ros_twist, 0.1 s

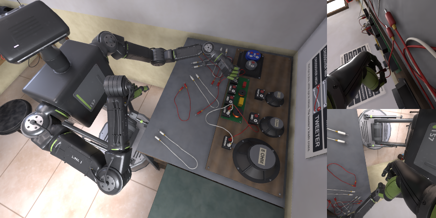R 292 85 218, 32 76 -57, -68 -23 -70, 10, tips 17 29 106, 18 65 107, 6 44 74, -10 40 66, -21 39 60. L 685 439 65, 90 25 -34, -26 96 2, 0, tips 19 -35 106, 19 -55 109, 6 -45 64, -10 -43 57, -22 -41 52. Base. Camera 568 -240 807, -24 40 -88, 93 36 -9

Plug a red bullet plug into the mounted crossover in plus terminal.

right_twist: {linear: {x: 0.000, y: 0.000, z: 0.000}, angular: {x: 0.00, y: 0.00, z: 0.00}}
right_gripper: {position: 0.011}
right_thumb: {thumb_x: 0.000, thumb_y: 0.000, thumb_z: 0.000}
right_index: {index_x: 0.000, index_y: 0.000, index_z: 0.000}
right_middle: {middle_x: 0.000, middle_y: 0.000, middle_z: 0.000}
right_ring: {ring_x: 0.000, ring_y: 0.000, ring_z: 0.000}
right_little: {little_x: 0.000, little_y: 0.000, little_z: 0.000}
left_twist: {linear: {x: -0.002, y: 0.004, z: -0.001}, angular: {x: 0.00, y: 0.00, z: 0.00}}
left_gripper: {position: 0.000}
left_thumb: {thumb_x: 0.000, thumb_y: 0.000, thumb_z: 0.000}
left_index: {index_x: 0.000, index_y: 0.000, index_z: 0.000}
left_middle: {middle_x: 0.000, middle_y: 0.000, middle_z: 0.000}
left_ring: {ring_x: 0.000, ring_y: 0.000, ring_z: 0.000}
left_little: {little_x: 0.000, little_y: 0.000, little_z: 0.000}
cmd_vel: {linear: {x: 0.000, y: 0.000}, angular: {z: 0.00}}
